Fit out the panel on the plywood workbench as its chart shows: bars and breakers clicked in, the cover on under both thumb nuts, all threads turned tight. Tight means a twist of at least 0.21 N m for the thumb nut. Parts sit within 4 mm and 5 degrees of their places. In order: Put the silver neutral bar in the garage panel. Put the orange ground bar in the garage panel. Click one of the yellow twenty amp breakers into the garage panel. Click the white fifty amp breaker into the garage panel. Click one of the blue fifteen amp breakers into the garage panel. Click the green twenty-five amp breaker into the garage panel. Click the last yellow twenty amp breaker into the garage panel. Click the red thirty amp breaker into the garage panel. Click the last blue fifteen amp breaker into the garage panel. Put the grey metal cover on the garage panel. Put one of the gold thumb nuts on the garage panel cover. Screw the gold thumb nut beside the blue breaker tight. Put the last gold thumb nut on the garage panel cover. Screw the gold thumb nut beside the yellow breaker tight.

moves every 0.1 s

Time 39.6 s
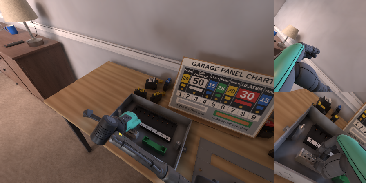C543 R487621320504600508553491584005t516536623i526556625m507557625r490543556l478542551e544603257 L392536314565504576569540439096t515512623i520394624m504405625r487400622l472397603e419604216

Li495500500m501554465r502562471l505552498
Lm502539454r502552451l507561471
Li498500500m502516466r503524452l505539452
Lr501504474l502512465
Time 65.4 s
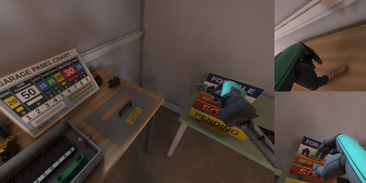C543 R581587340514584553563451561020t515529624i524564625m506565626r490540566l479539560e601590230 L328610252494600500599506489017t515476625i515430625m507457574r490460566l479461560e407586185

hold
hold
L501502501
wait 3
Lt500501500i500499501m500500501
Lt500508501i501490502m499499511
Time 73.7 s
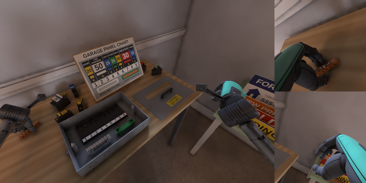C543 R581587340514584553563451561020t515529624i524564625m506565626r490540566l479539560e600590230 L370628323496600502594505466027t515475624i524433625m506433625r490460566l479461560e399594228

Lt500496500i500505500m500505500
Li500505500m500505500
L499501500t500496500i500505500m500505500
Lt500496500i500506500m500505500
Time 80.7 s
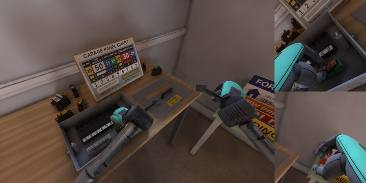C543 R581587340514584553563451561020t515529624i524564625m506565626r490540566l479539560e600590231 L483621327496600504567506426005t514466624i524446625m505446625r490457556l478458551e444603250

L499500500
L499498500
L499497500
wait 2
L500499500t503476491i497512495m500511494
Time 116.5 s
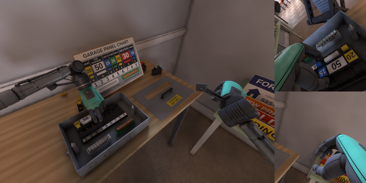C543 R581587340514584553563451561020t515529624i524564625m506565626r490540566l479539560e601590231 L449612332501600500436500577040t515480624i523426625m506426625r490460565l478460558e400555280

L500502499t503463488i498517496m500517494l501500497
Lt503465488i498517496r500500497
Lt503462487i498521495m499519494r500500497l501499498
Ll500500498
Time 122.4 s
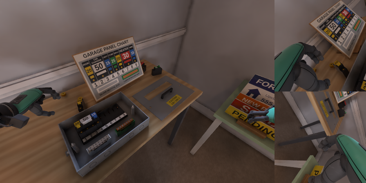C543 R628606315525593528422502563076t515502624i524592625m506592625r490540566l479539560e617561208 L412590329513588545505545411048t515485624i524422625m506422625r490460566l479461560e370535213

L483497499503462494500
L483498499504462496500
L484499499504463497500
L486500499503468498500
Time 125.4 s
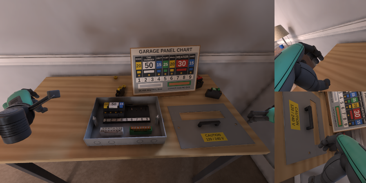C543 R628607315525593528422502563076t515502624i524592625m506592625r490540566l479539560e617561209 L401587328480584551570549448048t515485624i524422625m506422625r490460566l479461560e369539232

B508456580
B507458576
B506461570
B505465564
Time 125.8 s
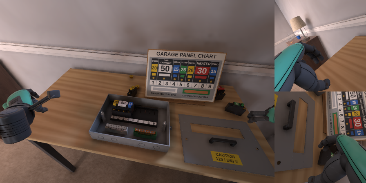C543 R628607315525593528422502563076t515502624i524592625m506592625r490540566l479539560e615561206 L401587328480584551570549448048t515485624i524422625m506422625r490460566l479461560e368539234

B504469556
B503474547
B502479537
B502485528
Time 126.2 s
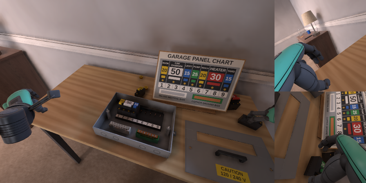C543 R628607315525593528422502563076t515502624i524592625m506592625r490540566l479539560e616561207 L401587328480584551570549448048t515485624i524422625m506422625r490460566l479461560e368539233

B501490518
hold
hold
hold
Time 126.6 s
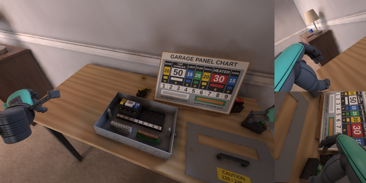C543 R628607315525593528422502563076t515502624i524592625m506592625r490540566l479539560e617561208 L401587328480584551570549448048t515485624i524422625m506422625r490460566l479461560e369539232

hold
hold
hold
R504502504498500502500
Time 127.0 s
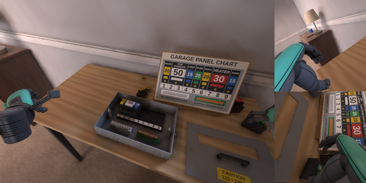C543 R628607315525593528422502563076t515502624i524592625m506592625r490540566l479539560e617561208 L401587328480584551570549448048t515485624i524422625m506422625r490460566l479461560e369539232

R507501509496500504500
R514501519491500508500
R520501526487500511500
R521501528485500513500
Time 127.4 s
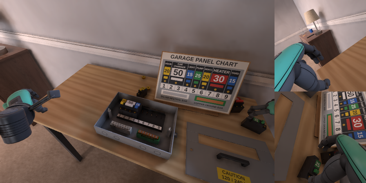C543 R632607321515597517422501563076t515502624i524592625m506592625r490540566l479539560e622555221 L401587328480584551570549448048t515485624i524422625m506422625r490460566l479461560e370539232

R517501523485500513500
R512501514488500510500
R510499508492501506500
R506500504
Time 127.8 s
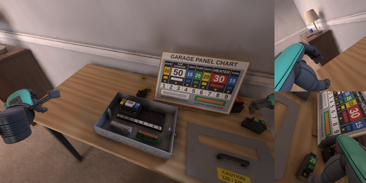C543 R638606327501600500422501563076t515502624i524592625m506593625r490540566l479539560e625538241 L401587328480584551570549448048t515485624i524422625m506422625r490460566l479461560e370539232

hold
R500502501500500501500
R500502500
hold
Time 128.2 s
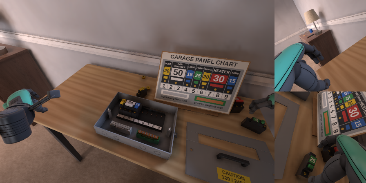C543 R638607327500600500422500563076t515502624i524592625m506593625r490540566l479539560e625535244 L401587328480584551570549448048t515485624i524422625m506422625r490460566l479461560e369539232

hold
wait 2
R500502502
hold
hold
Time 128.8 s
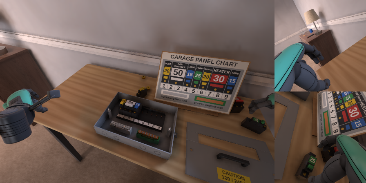C543 R638607328500600500422500563076t515502624i524592625m506593625r490540566l479539560e625534245 L401587328480584551570549448048t515485624i524422625m506422625r490460566l479461560e369539232

hold
R499515500t500502500i500497500m500497500
R498528500t500508500i500491500m500492500
R499531499500500500500t500512500i500488500m500488500
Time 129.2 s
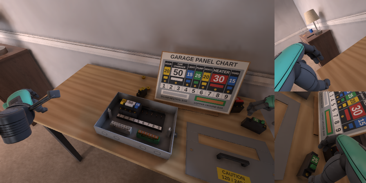C543 R637612328500600500422500563069t515504624i524588625m506589625r490540566l479539560e624533247 L401587328480584551570549448048t515485624i524422625m506422625r490460566l479461560e369539232

R500522501t500511500i500488500m500488500
R500512501t500510500i500488500m500488500
Rt500510500i500490500m500489500
R500503500t500510500i500495500m500495500
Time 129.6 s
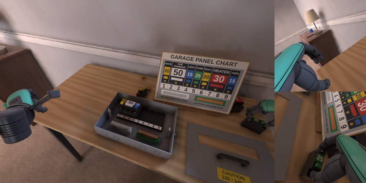C543 R637616328500600500422500563046t515514625i524575625m506575625r490540566l479539560e623532251 L401587328480584551570549448048t515485624i524422625m506422625r490460566l479461560e370539232

Rt500502500i500499500m501500500
Rt501508498i499495499m500496498r500500499l500500499
Rt502520496i499490498m500490497r500500497l500500497
Rt502528493i498486497m499487496l501500497
R500503500r500500497
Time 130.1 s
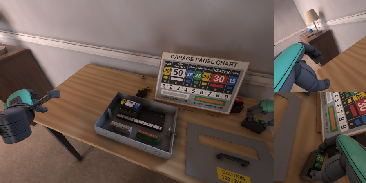C543 R637617328500600500422500563038t515517624i523571625m506571625r490540563l479540557e623532251 L401587328480584551570549448048t515485624i524422625m506422625r490460566l479461560e370539232

Rt503530492i499484496m499486496r500500497l501501498
R500500500l500500498
R500495500r500500497l500500498
R495488500502501500500i498485496l500500498
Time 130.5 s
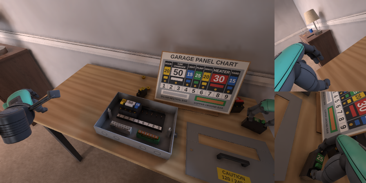C543 R637615328500600500422500563038t515517624i524570625m506571625r491540560l479540554e623533249 L401587328480584551570548448048t515485624i524422625m506422625r490460566l479461560e369538232

R485483502504503499500r500501497l500501498e507530460
R475481503507506498500e504548452
R461484505511511496500t502529492m500486495l500501498e497553447
R448487505515515494500r499501498
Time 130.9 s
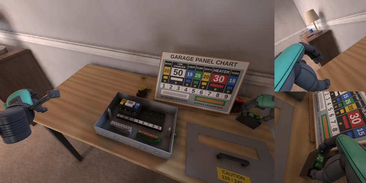C543 R624609330504599511429495571038t515518624i524571625m506571625r491541557l479541552e625548232 L401587328480584551570549448048t515485624i524422625m506422625r490460566l479461560e369538232

R438489505516518494500
R433486506517518496500
R430482506515517501500r500502499
R431478506513516506500
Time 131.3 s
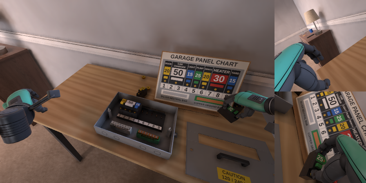C543 R603603332513595528446484582038t515518624i524571625m507571625r490542556l478541551e622556218 L401587328480584551570549448048t515485624i524422625m506422625r490460566l479461560e370538232

R434476506510515509500
R436475507509515510500
R436479507506516511500
R436484508504516512500
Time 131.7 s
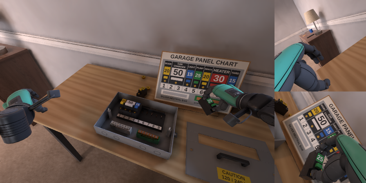C543 R573593336508593537471467590038t515518624i524571625m507571625r490543556l478541551e620562222 L401587328480584551570549448048t515485624i524422625m506422625r490460566l479461560e369539232

R443491508501515511500
R452496507499513510500e490520543
R456500507498512510500e474543539
R448502508495513511500e456559546
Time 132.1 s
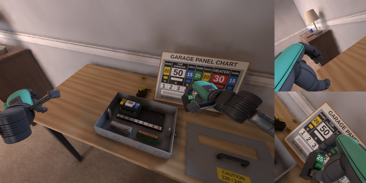C543 R553591338502594534492466594038t515518624i524571625m507571625r490543556l478541551e616571238 L401587328480584551570549448048t515485624i524422625m506422625r490460566l479461560e369538232

R439503509493515511500
R431504511489517508500
R430507512484518505500
R431509513481518502500
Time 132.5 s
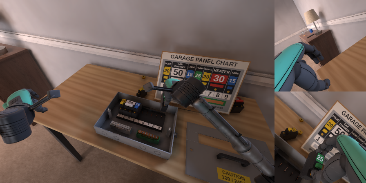C543 R526594342499599517518483597038t514518624i524571625m507571625r490543556l478541551e588590262 L401587328480584551570549448048t515485624i524422625m506422625r490460566l479461560e370538232

R434510512481517501500e411503552
R449517507485513500500
R469527503491508501500
R488528501
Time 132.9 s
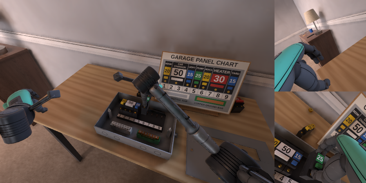C543 R508602344500600499534501594038t514518624i524571625m507571625r490543556l478541551e562592275 L401587328480584551570548448048t515485624i524422625m506422625r490460566l479461560e370539232

R497522500499501501500
R500511500
hold
R500501500
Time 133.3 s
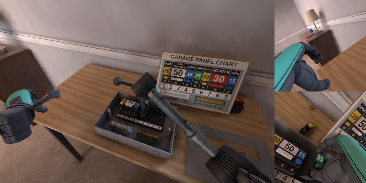C543 R507606344500600499534501594038t514518624i524571625m507571625r490543556l478541551e561593274 L401587328480584551570548448048t515485624i524422625m506422625r490460566l479461560e370539232

hold
R501501500
R500502500t503531492i498484496m499485495
R496504500500500499500
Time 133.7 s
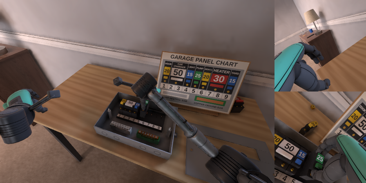C543 R507606344500600499534501594038t515518624i524570625m506571625r490543556l478541551e561593274 L401587328480584551570549448048t515485624i524422625m506422625r490460566l479461560e369539232

R493506501500501499500
R491507501501501499500
R493507501501501499500t502529492m500486495
R496507500
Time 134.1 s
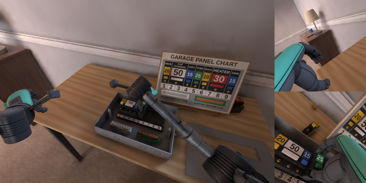C543 R505609345501600500535500594038t514517624i523570625m507571625r490543556l478541551e559593274 L401587328480584551570548448048t515485624i524422625m506422625r490460566l479461560e370539232

R499506500
R500506500
R500506500t503528493i499485496
R500506500
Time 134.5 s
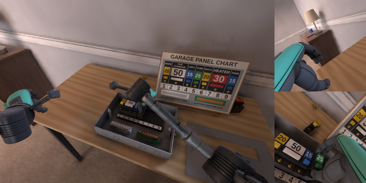C543 R504611345501600500535500594038t514517624i524570625m507571625r490543556l478541551e559594273 L401587328480584551570549448048t515485624i524422625m506422625r490460566l479461560e369539232

R500508499
R500509500
R500511500t502527493i498486496m499487495
R500514500
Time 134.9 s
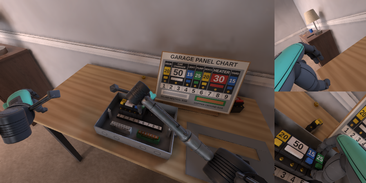C543 R504614345501600500535500594038t515517624i524570625m507570625r490543556l478541551e559595272 L401587328480584551570549448048t515485624i524422625m506422625r490460566l479461560e370539232

R501516500
R502521499t503531492i498485496m499486495
R502524500t504537489i497482495m499483494
Rt504539487i497481494m499482493
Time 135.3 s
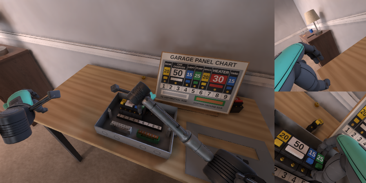C543 R504615346499600500535500594038t514517624i524570625m507570625r490543556l478541551e559595273 L401587329480584551570549448048t515485624i524422625m506422625r490460566l479461560e369539233

Rt505540487i497480494m499481493
hold
R502521499
R502514499t505537489i498482495m499483494
R502507499t504535490i498483495m499484494
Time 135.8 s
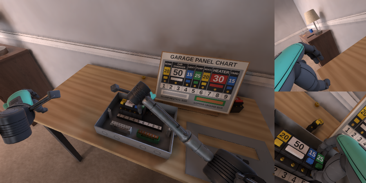C543 R504614345500600500535500594038t514517624i524570625m507570625r490543556l478541551e559595272 L401587328480584551570549448048t515485624i524422625m506422625r490460566l479461560e370539233

R502502499t504533491i498484496m499485495e502497504
R502498499t503532492
Rt503531492i498485496m499486495
R502498499t503529493m499486495
Rt502528493i499486496m499487495
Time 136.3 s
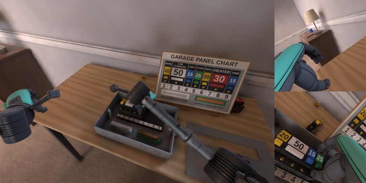C543 R504614344501600500535500594038t515517624i524570625m507570625r490543556l478541551e560594272 L401587328480584551570548448048t515485624i524422625m506422625r490460566l479461560e370538231

Rt502527494m499487496
Rt501522495i499489497m499489496
R501499499t500510499i499495499m500495499
Rt500499500i499500500m500501500
R501495499i499501500
R501489500t500499500i500502500m500502500
R501479503502501501500t500498500i500502500m500502500
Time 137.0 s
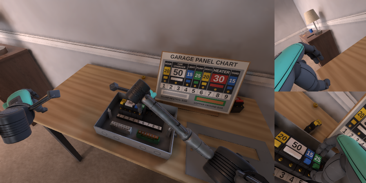C543 R504611345501600500535500594043t515515624i524572626m507573626r490543556l478541551e559594273 L401587328480584551570549448048t515485624i524422625m506422625r490460566l479461560e369539232

R501472508504502502500t500496500i500505500m500504500
R501477524511507505500t500493500i500510500m500510500r500499502l501498503
R501488543517512508500t500490500i500514500m500514500r500498506l500498505
R502498558513516507500t500489500i500515500m499515500r500498504
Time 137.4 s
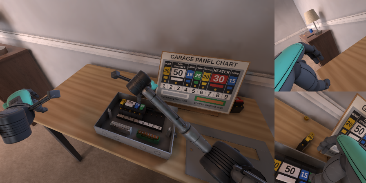C543 R504603357495599516546488588065t515506624i524585626m507585626r490541560l478539555e557592276 L401587328480584551570549448048t515485624i524422625m506422625r490460566l479461560e370539232

R502501563504517504500t500493500r500499506e472475529
R500505558494515500500t500497500r500499505l501500502
R499509549487512497500
R499510534487508497500r500500502l500500502e469454530
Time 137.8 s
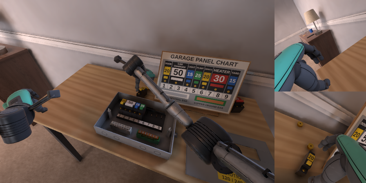C543 R504605378498600506562496578077t515501624i524592626m506592626r490540565l479539557e544579288 L401587328480584551570548448048t515485624i524422625m506422625r490460566l479461560e370538232

R500508521490506498500l500500502e480462521
R501505510495503499500r500500501e491477512
R501504504498501499500
hold
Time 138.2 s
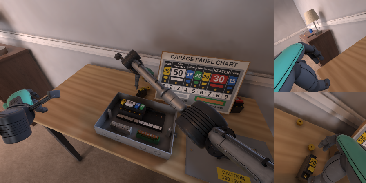C543 R505607382500600500565500576077t515501624i524592626m506592626r490540566l478539559e539569294 L401587328480584551570549448048t515485624i524422625m506422625r490460566l479461560e370539232

hold
hold
R502516497t500504500i500497500m500497500e507504499
R503530495t500509500i500492500m500491500e512507499
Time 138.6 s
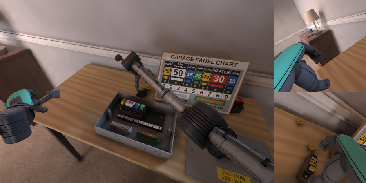C543 R505610381500600500565500576073t515503624i524591626m506591626r490540566l479539559e539570294 L401587328480584551570548448048t515485624i524422625m506422625r490460566l479461560e370539232

R503534496t500512500i500489500m500488500e511506499
R501523499t500511500i500489500m500488500e505502500
R500512500t500511500i500489500m500488500e501500500
Rt500510500i500488500m500489500e501499500
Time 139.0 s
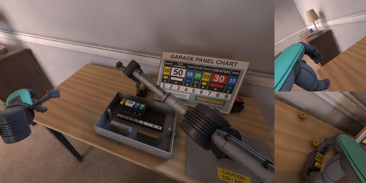C543 R505617381500600500565500576047t514513625i524576626m506575626r490540566l479539559e542571294 L401587328480584551570549448048t515485624i524422625m506422625r490460566l479461560e370539232

R501505500t501510500i500494500m500494500
R502505502t501502500i500498500m500498500
R501505501t501508499i499494499m500494498r500500499l500500499
Rt502519496i499489497m500490496r500500497l501500497
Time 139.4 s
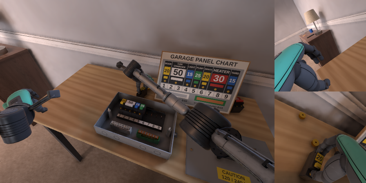C543 R505617381500600500565500576040t514516625i524572626m506572625r490540566l478539559e542571294 L401587328480584551570549448048t515485624i524422625m506422625r490460566l479461560e369539232

Rt503528493i498487496m500487495
Rr500500497l501501497
Rt503529492i498484496m499485495r500500497
R501501500m499485496r500500497l500500498
R501496500r500500497l500500498
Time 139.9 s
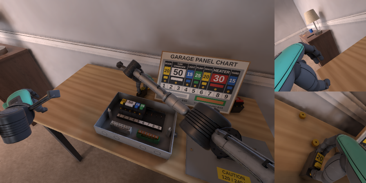C543 R505617381499600500565501576038t515518624i523571625m506571625r490540561l479540555e542571294 L401587328480584551570549448048t515485624i524422625m506422625r490460566l479461560e370539232

R501486500
R500472500501500500500r500501497l500501498
R500458498
R500447496502500501500
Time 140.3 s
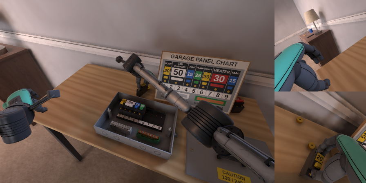C543 R506607381500600500565500576038t515518624i523571625m506571626r490541558l479541552e543569294 L401587328480584551570548448048t515485624i524422625m506422625r490460566l479461560e370538232

R502450488506497501500t502529492r499501498l500501499
R505466475511494502500
R507482464514491503500
R508488456514489504500e547529478
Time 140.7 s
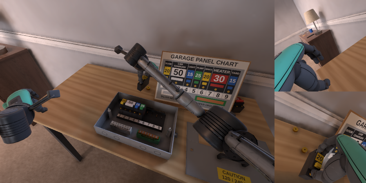C543 R507592373496599513560491580038t515518624i523571625m506571626r490542556l478542551e555575292 L401587328480584551570548448048t515485624i524422625m506422625r490460566l479461560e370538232

R509490446509486502500e547522477
R509495439500484498500e541516478
R509504439488483494500e526509485
R507514449481485492500e514504491
